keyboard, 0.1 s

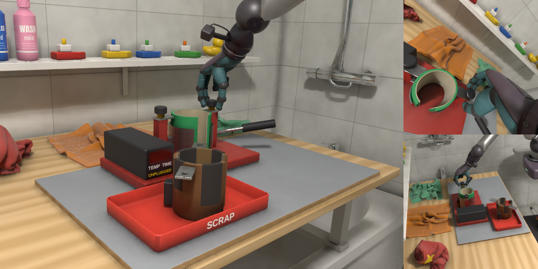R 34 172 930, 2 100 -1, -59 2 81, 36, tips 15 21 124, 24 72 125, 6 73 125, -10 40 66, -22 39 59. Camera 324, 1 26 96, 100 -4 0

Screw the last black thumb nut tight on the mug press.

> f1 q9
